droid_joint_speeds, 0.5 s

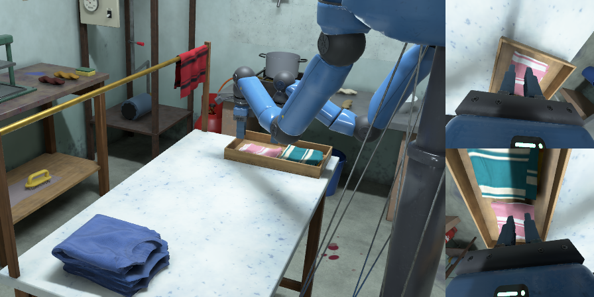R joints -28 16 101 -7 -113 -12, 492 -21 92, 12 -5 -99, -60 79 -12, 22. L joints -16 29 83 3 -106 -125, 592 58 93, 7 -8 -99, 61 -78 11, 22. Torso joints 670. Base. Camera -668 1221 759, 70 -60 -39, -63 -77 5

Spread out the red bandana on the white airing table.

[0.00, 0.00, 0.01, 0.00, 0.00, 0.00, 0.77, 0.00, 0.00, 0.00, 0.00, 0.00, 0.00, 0.77, 0.000, 0.002, -0.006, 0.309]
